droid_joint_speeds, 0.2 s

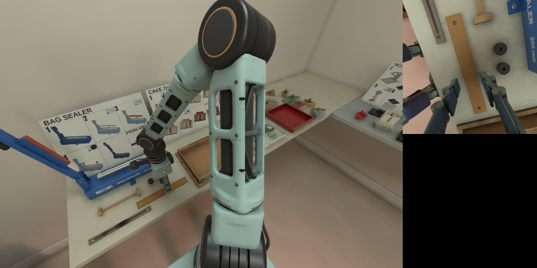R joints 39 30 49 132 -43 34 -48, 379 24 51, 1 0 -100, 100 1 1, 44. Torso joints 350. Base. Camera -10 90 672, 62 -40 -68, -54 -84 0

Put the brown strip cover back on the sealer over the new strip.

[-0.15, 0.10, -0.18, 0.01, -0.16, -0.11, 0.14, 0.68, 0.000, 0.000, 0.000, 0.00]
